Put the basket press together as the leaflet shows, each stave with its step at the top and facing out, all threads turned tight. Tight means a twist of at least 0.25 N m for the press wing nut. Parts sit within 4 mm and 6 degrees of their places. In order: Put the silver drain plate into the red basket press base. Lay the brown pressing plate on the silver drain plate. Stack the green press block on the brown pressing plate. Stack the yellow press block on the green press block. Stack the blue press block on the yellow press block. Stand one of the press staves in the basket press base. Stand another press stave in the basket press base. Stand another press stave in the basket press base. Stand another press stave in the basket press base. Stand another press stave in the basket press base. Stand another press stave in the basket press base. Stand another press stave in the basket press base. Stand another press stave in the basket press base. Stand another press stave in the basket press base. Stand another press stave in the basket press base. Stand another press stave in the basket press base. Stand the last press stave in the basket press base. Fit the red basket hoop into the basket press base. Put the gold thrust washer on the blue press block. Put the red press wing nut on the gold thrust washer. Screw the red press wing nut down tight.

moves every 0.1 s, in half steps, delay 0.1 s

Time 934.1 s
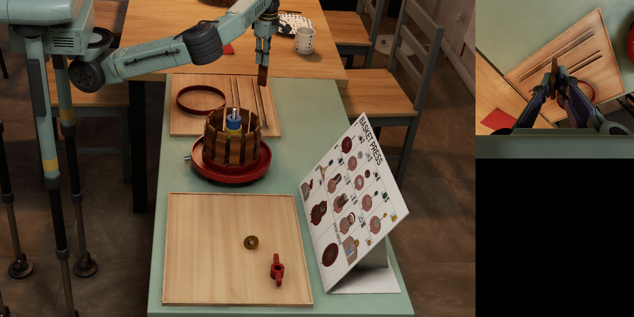C536 R541746723501600500468501405011e490700645

R509502372500406502500
R507502370498404500500e469534411
R507502372498402500500
R507500374498404502500
R509500374498404500500e454504433
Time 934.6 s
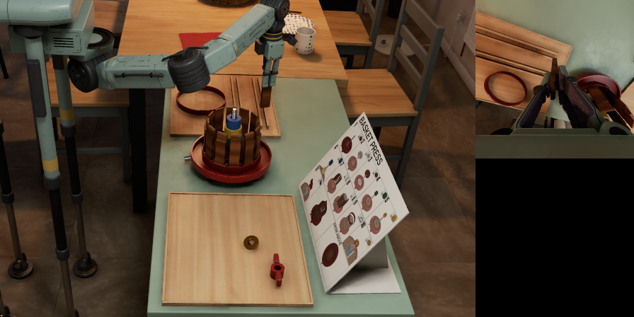C536 R543746688501600501554500416011e481708622

R509500374498404500500e448498437
R506500378498408500500e453498447
R507502386500414500500e455494456
R505500404500428500500e466496467
R500500425498444500500
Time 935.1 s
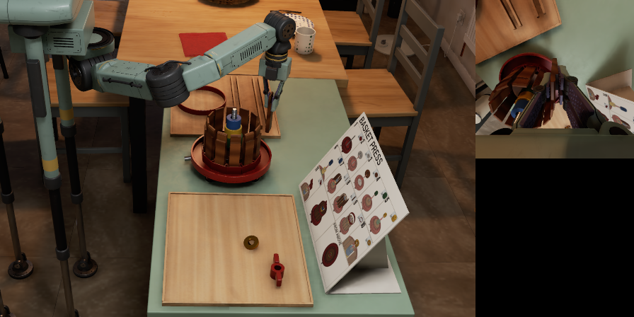C536 R545746655500600501599500484011e469707608

R482504451498462500500
R466504467498478500500
R460502485500490500500
R469504494
R482504500
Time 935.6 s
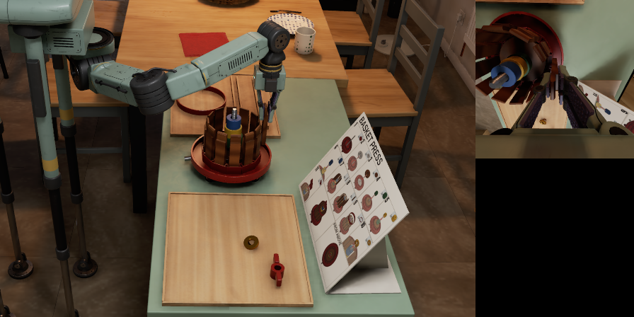C536 R538747645501600500600499509011e461709601

hold
hold
hold
R500510500e498496500
R500522500e492494497
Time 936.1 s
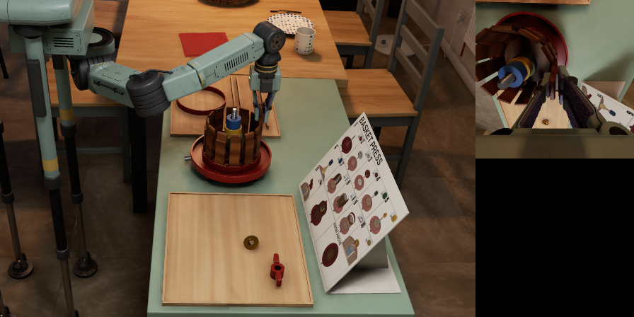C536 R536747645500600500600500509011e460709601

R498530500e490490497
R500532500e494496497
R500530498
R500528498
R500526500
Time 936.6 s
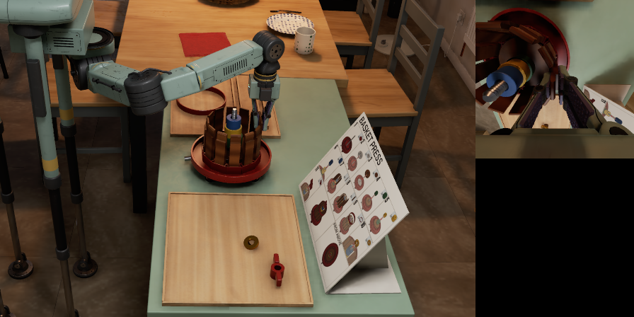C536 R536756645500600500600500509011e459709600

R500520502
R500514500
R500508500500500500520
hold
R500498500
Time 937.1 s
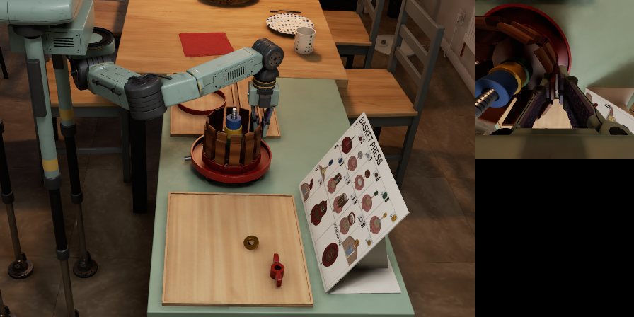C536 R536760645500600500600500509014e459711599

hold
hold
hold
R500488500
R500472500
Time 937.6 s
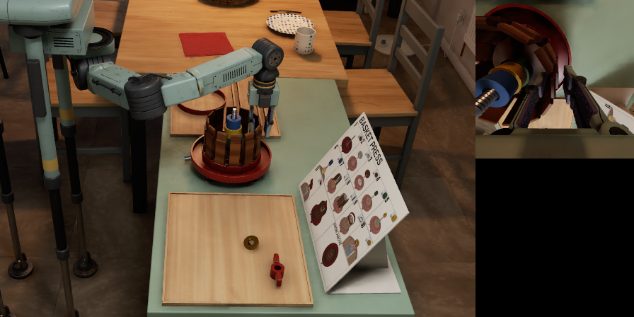C536 R536759645500600501600500509031e459710599

R500448500
R498428502
R490418513
R478424529500502500500
R461448553500506500500
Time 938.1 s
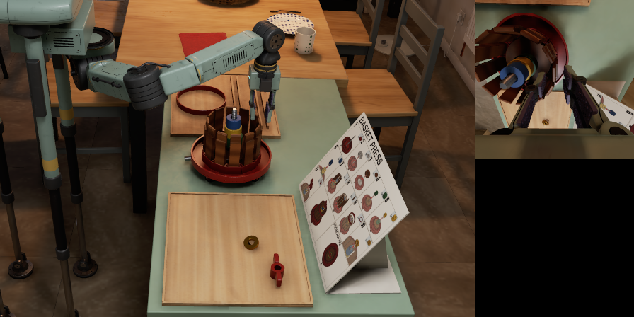C536 R535742647501600501600499509031e458701602

R444474575500510502500
R436504588500510502500
R433530592500510500500
R436546590500510500500
R433550592502510502500
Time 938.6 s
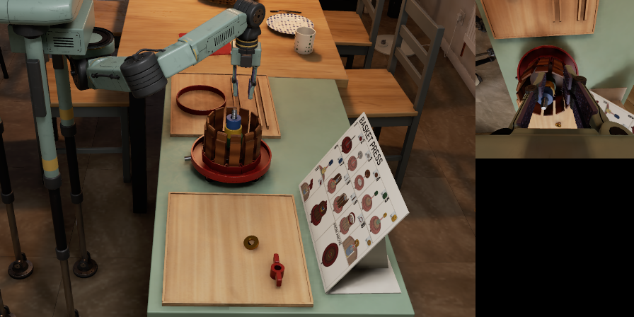C536 R519741669501600500600499500031e458697604

R433552592502510502500e535526511
R436552590502510500500e542530518
R436552588502510500500e539512527
R436550588502510500500e552524535
R434550590502510500500e560526546
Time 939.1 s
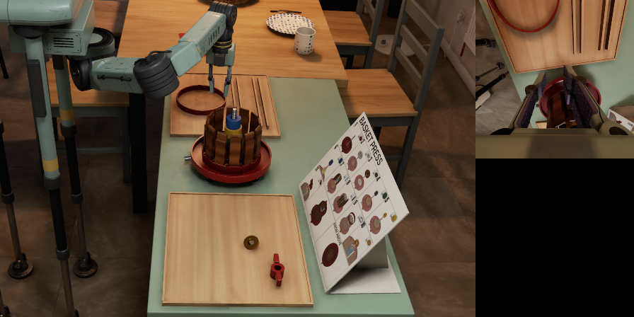C536 R501755693501600499600499491031e469702611

R436552590502510502500e557510556
R436550590502510502500e552494565
R436548588502510500500e559514572
R436548588502508500500e565532585
R438548587502508500500e557520590
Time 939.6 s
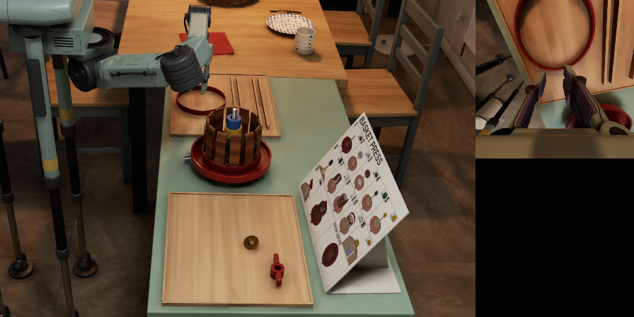C536 R483769718500600500598500481031e486705630

R441544579502508500500e544506591
R451536566502508500500
R468524544502506500500
R482514526
R492506513
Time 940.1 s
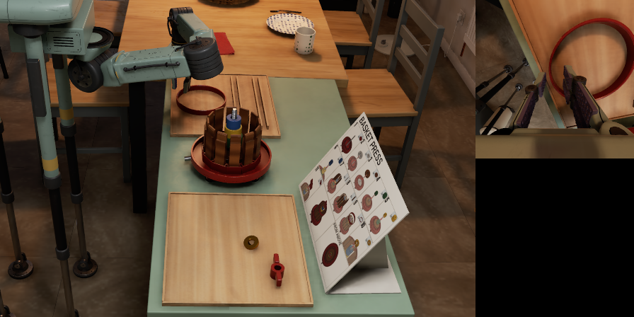C536 R471778735500600500597500475031e494706649

hold
hold
hold
R500508500
R500516498
